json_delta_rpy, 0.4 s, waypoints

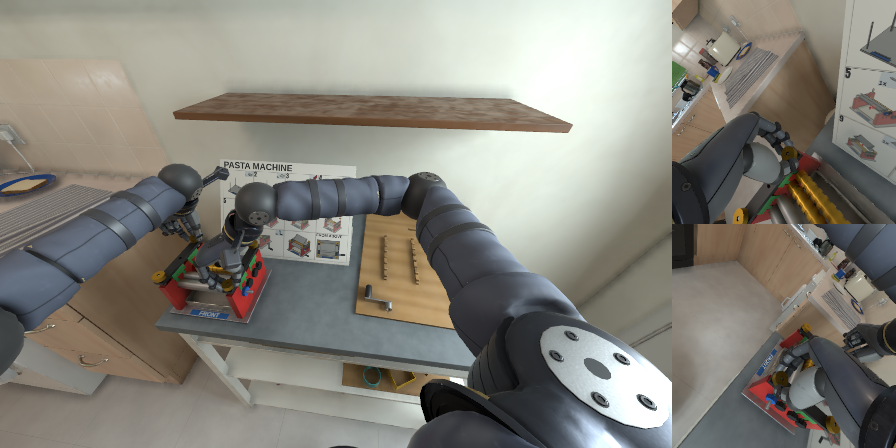R 503 -17 139, 0 0 -100, 54 84 0, 16, tips 12 31 124, 23 62 125, 5 62 125, -10 43 56, -22 42 51. L 710 24 140, 0 1 -100, -89 -46 0, 15, tips 20 -31 124, 25 -62 125, 5 -60 124, -10 -43 56, -22 -42 51. Base. Head -33 39. Camera 121 -48 546, 65 -43 -63, -55 -84 0

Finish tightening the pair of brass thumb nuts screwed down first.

{"right": {"position": {"x": 0.7, "y": 0.3, "z": -0.1}, "rotation": {"roll": -0.5, "pitch": 0.0, "yaw": -22.7}, "grip": 0.02, "thumb": {"thumb_x": 10.0, "thumb_y": 30.0, "thumb_z": -12.0}, "index": {"index_x": -2.1, "index_y": -13.7, "index_z": -5.0}, "middle": {"middle_x": 0.0, "middle_y": -13.8, "middle_z": -6.7}, "ring": {"ring_x": -0.4, "ring_y": -0.2, "ring_z": 0.2}, "little": {"little_x": 0.8, "little_y": -0.9, "little_z": 0.7}}, "left": {"position": {"x": 1.7, "y": -0.5, "z": 0.3}, "rotation": {"roll": -0.3, "pitch": -0.1, "yaw": -6.1}, "grip": 0.01, "thumb": {"thumb_x": -6.0, "thumb_y": -30.0, "thumb_z": -13.0}, "index": {"index_x": -3.0, "index_y": 15.8, "index_z": -6.0}, "middle": {"middle_x": 0.5, "middle_y": 9.7, "middle_z": -4.6}, "ring": {"ring_x": 0.0, "ring_y": 1.0, "ring_z": 0.9}, "little": {"little_x": 0.5, "little_y": 0.5, "little_z": 0.4}}, "head": {"pan": 0.9, "tilt": 0.1}}
